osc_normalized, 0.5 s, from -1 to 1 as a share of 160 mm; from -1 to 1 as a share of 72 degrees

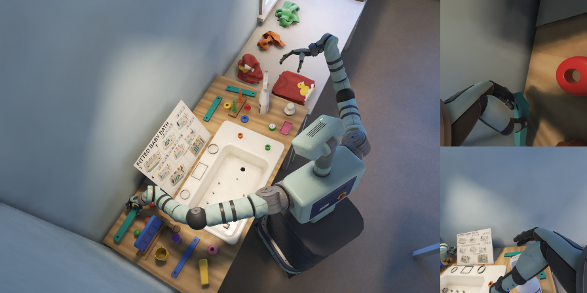R 550 -215 461, -30 83 -47, 94 35 0, 81, tips 12 -9 103, 18 88 104, 3 89 106. L 439 781 142, -29 54 -79, -88 -47 0, 29, tips 13 -18 104, 18 -60 105, 4 -59 105. Base. Camera -203 530 1597, 44 -18 -88, -51 -86 -8

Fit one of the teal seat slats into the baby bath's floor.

[0.000, 0.000, 0.000, 0.000, 0.000, 0.000, -1.00, 0.000, 0.000, 0.000, 0.000, 0.000, 0.000, 0.000, 0.000, 0.000, -0.002, -0.001, 0.009, 0.004, -0.002, 0.000, 0.65, 0.000, 0.000, 0.000, 0.000, 0.000, 0.000, 0.000, 0.000, 0.000, 0.000, 0.000, 0.000]
